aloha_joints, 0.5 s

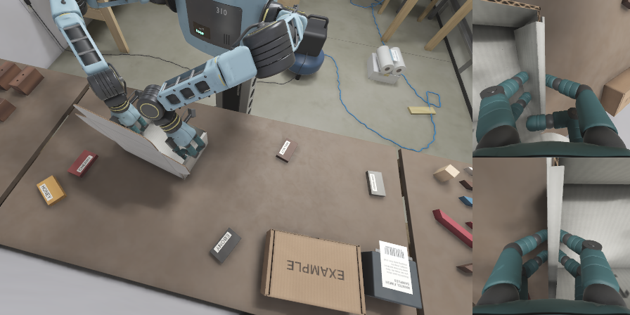R joints 101 35 -113 98 -83 73 149, 481 -130 827, 1 0 -100, -1 100 0, 5, tips 19 -9 130, 19 12 131, -19 11 131, -19 -10 130. L joints 115 8 -128 87 -73 86 156, 481 129 866, 1 47 -88, -1 88 47, 18, tips 19 -7 122, 19 -41 132, -19 -40 131, -19 -21 84. Torso joints 609. Base. Camera 728 349 1489, -43 -15 -89, -43 90 6
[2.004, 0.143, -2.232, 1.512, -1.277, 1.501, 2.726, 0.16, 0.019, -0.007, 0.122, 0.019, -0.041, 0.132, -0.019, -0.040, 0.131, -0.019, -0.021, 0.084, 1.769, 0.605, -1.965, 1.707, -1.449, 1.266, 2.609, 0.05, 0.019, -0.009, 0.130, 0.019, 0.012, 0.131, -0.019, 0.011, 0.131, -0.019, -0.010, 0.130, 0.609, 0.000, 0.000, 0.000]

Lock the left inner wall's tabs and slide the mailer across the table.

[1.990, 0.129, -2.236, 1.490, -1.267, 1.515, 2.726, 0.03, 0.019, -0.020, 0.111, 0.019, -0.025, 0.131, -0.019, -0.027, 0.131, -0.019, -0.021, 0.084, 1.765, 0.610, -1.969, 1.705, -1.450, 1.266, 2.603, 0.00, 0.019, -0.008, 0.129, 0.019, 0.000, 0.126, -0.019, 0.000, 0.127, -0.019, -0.006, 0.128, 0.608, 0.000, 0.000, 0.000]
